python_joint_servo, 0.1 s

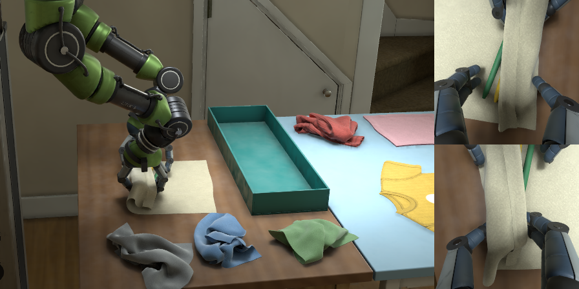R joints -25 -9 69 30 -91 9, 248 -39 22, 3 34 -94, 100 0 4, 36, tips 0 -26 145, 12 27 146, -12 27 147. L joints -12 -8 67 27 -95 -4, 268 71 25, 3 -43 -90, -100 0 -3, 88, tips 0 54 145, 12 -52 147, -12 -52 147. Torso joints 834. Base. Camera 127 -1543 788, 18 90 -39, 98 -18 4
right.servo_j([-0.428, -0.162, 1.204, 0.517, -1.584, 0.154])
right.gripper.move(0.036)
right.move_thumb(0.000, -0.026, 0.145)
right.move_index(0.012, 0.027, 0.146)
right.move_middle(-0.012, 0.027, 0.147)
left.servo_j([-0.211, -0.139, 1.161, 0.472, -1.659, -0.069])
left.gripper.move(0.088)
left.move_thumb(0.000, 0.054, 0.145)
left.move_index(0.012, -0.052, 0.147)
left.move_middle(-0.012, -0.052, 0.147)
torso.move(0.834)
base.move(0.000, 0.000, 0.000)

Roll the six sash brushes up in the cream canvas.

right.servo_j([-0.428, -0.161, 1.202, 0.518, -1.585, 0.154])
right.gripper.move(0.034)
right.move_thumb(0.000, -0.025, 0.145)
right.move_index(0.012, 0.026, 0.146)
right.move_middle(-0.012, 0.026, 0.147)
left.servo_j([-0.212, -0.140, 1.161, 0.471, -1.657, -0.068])
left.move_thumb(0.000, 0.053, 0.146)
left.move_index(0.012, -0.051, 0.146)
left.move_middle(-0.012, -0.051, 0.147)
